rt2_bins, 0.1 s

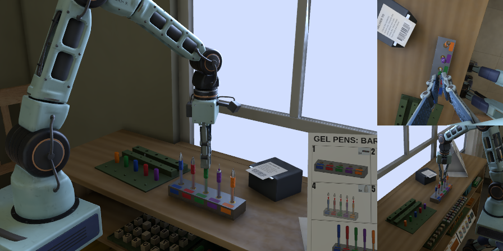R 432 -182 140, 0 0 -100, -92 -40 0, 10. Camera -509 -759 644, 78 52 -34, 56 -83 -1

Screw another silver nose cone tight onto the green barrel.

0 128 129 128 128 128 84 255
